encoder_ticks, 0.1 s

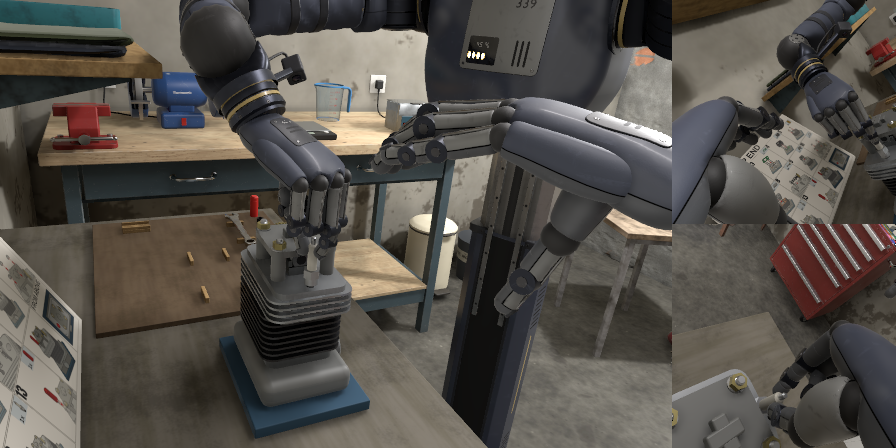R joints 82 25 -91 81 114 -57 -53, 529 9 1069, -1 5 -100, -15 99 5, 0, tips 13 38 124, 16 57 125, 7 44 70, -10 40 61, -21 40 55. L joints 51 35 -26 64 120 -87 -74, 594 195 1166, 3 -65 -76, -4 76 -65, 96, tips 15 12 123, 21 -106 124, 4 -107 125, -13 -107 121, -28 -103 103. Torso joints 837. Base. Camera 895 335 1286, -73 -58 -36, -65 76 7
2977,2332,1010,2968,3349,1402,1443,0,13,38,124,16,57,125,7,44,70,-10,40,61,-21,40,55,2633,2451,1748,2773,3413,1059,1207,96,15,12,123,21,-106,124,4,-107,125,-13,-107,121,-28,-103,103,837,0,0,2048

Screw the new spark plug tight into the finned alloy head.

3098,2370,835,3097,3284,1635,1753,0,17,52,118,19,41,118,7,44,67,-10,40,60,-21,40,54,2636,2453,1746,2774,3415,1059,1209,96,16,12,123,21,-106,124,4,-106,125,-13,-107,122,-28,-105,103,835,0,0,2048
